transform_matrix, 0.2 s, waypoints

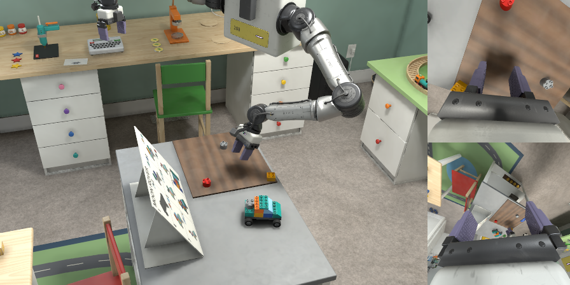R 526 -347 438, 6 10 -99, -97 -22 -8, 94. L 417 262 101, 42 -10 -90, -25 -97 0, 46. Base. Camera 1530 1174 1206, -58 -55 -59, -69 72 1
right matrix: 0.227 -0.972 0.059 0.526 -0.970 -0.221 0.098 -0.347 -0.082 -0.080 -0.993 0.438; gripper: 0.094
left matrix: 0.874 -0.249 0.417 0.417 -0.226 -0.968 -0.104 0.262 0.430 -0.003 -0.903 0.101; gripper: 0.046
base: 0.000 0.000 0.000

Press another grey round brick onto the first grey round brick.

right matrix: 0.227 -0.972 0.059 0.526 -0.971 -0.220 0.098 -0.347 -0.082 -0.080 -0.993 0.437
left matrix: 0.902 0.115 0.416 0.343 0.104 -0.993 0.048 0.143 0.419 0.000 -0.908 0.081
